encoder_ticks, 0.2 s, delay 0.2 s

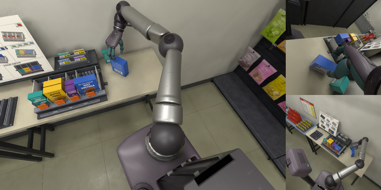R joints 34 74 74 45 -32 100 -104, 626 -39 127, 0 0 -100, -44 90 0, 55, tips 15 12 124, 24 82 125, 6 82 125, -10 40 66, -22 39 59. Torso joints 704. Base. Camera 3 121 694, 45 -24 -86, -47 -88 0
2434,2892,2887,2558,1687,3188,865,55,15,12,124,24,82,125,6,82,125,-10,40,66,-22,39,59,704,0,0,2048

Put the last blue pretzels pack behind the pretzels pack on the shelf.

2426,2913,2892,2552,1665,3194,842,55,15,12,124,24,82,125,6,82,125,-10,40,66,-21,39,59,704,0,0,2048
